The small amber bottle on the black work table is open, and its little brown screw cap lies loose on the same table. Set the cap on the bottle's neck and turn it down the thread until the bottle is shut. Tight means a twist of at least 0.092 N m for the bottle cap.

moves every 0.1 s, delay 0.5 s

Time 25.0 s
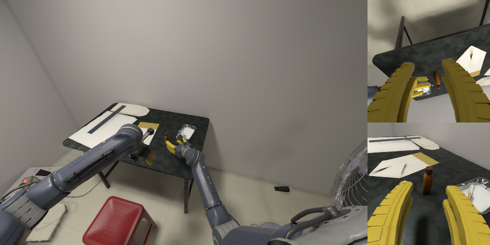C538 R484668414445527579582500557057e541661285 L454645363503593537408488538048e387611288

hold
hold
hold
hold
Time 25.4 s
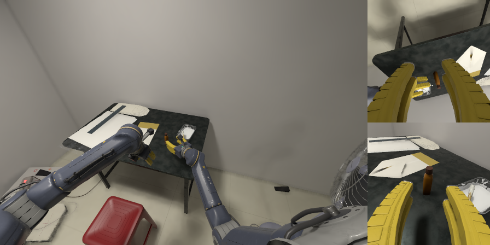C538 R484668414445527579582500557057e541661285 L454645363503593537408488538048e387611288

done
